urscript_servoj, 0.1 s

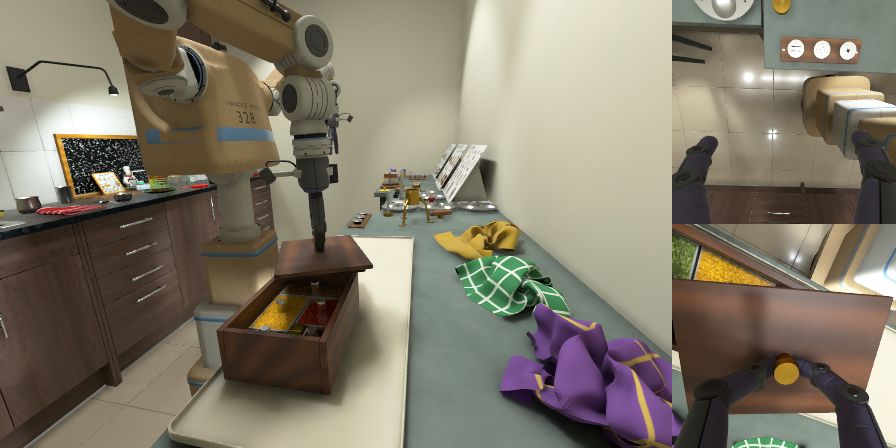R joints 105 55 -119 108 -70 4 33, 355 -371 134, 0 3 -100, -33 95 3, 11, tips 0 -13 144, 0 15 146. L joints -3 126 7 136 -64 27 -124, 242 418 278, 0 0 -100, 0 -100 0, 126, tips 0 75 146, 0 -74 147. Torso joints 605. Base. Camera 485 -874 295, -18 95 -24, 98 18 -5
servoj([1.8362, 0.9583, -2.0824, 1.8906, -1.2168, 0.0627, 0.5717]) # right
rq_move(232) # right
set_thumb([0.000, -0.013, 0.144]) # right
set_index([0.000, 0.015, 0.146]) # right
servoj([-0.0490, 2.2073, 0.1294, 2.3760, -1.1128, 0.4642, -2.1657]) # left
rq_move(0) # left
set_thumb([0.000, 0.075, 0.146]) # left
set_index([0.000, -0.074, 0.147]) # left
set_torso([0.605])
set_base([0.000, 0.000, 0.0000])

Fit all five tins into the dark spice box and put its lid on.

servoj([1.8649, 1.0921, -2.1165, 1.8201, -1.2362, 0.0740, 0.5652]) # right
rq_move(255) # right
set_thumb([0.000, 0.010, 0.132]) # right
set_index([0.000, -0.023, 0.123]) # right
servoj([-0.0513, 2.2089, 0.1309, 2.3754, -1.1124, 0.4642, -2.1651]) # left
set_base([0.000, 0.000, 0.0002])
